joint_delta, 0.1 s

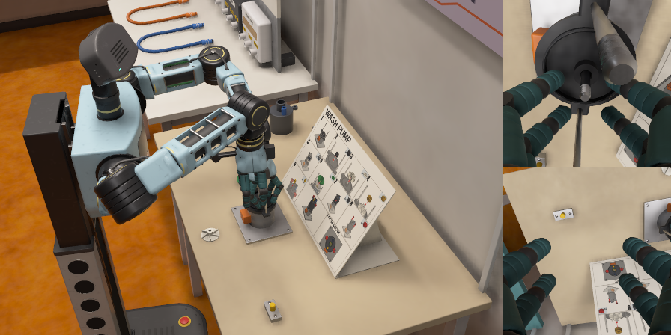R joints -7 127 33 109 -47 96 125, 373 -288 352, 0 0 -100, 0 100 0, 60, tips 19 -38 131, 19 38 131, -19 38 131, -19 -38 131. L joints 96 15 -100 97 -87 73 98, 429 -40 103, 4 -13 -99, 96 29 0, 33, tips 19 23 131, 19 -27 131, -19 -22 131, -19 21 131. Torso joints 705. Base. Camera 261 -1357 1277, 8 78 -62, 99 -14 -4

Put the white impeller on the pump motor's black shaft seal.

R500500500500500500500501t500500500i500501500m500501500r500499500 L535506535503539540496497t500501500i500504500m500499500r500501500 B500500500
